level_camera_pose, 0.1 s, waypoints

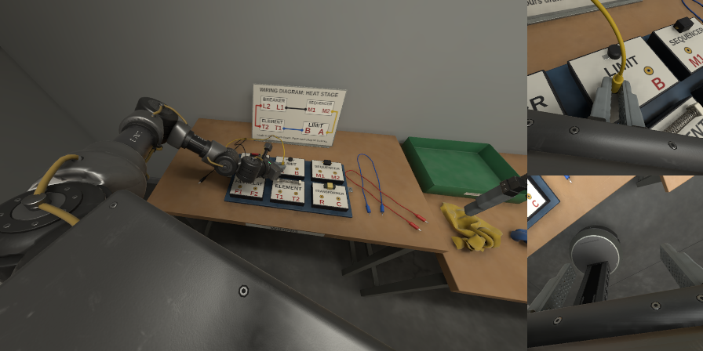R 449 302 124, 0 100 0, 88 0 -47, 110. L 78 587 503, 63 55 55, 66 0 -75, 11. Base. Head 28 53. Camera 642, 0 79 61, 100 0 0
R612575281500600500588500453110 L520647376563555555566500425011 B500500500 E500500

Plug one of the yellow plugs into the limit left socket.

R612575282500600500588500453110 L519649376561557554566500425000 E499500
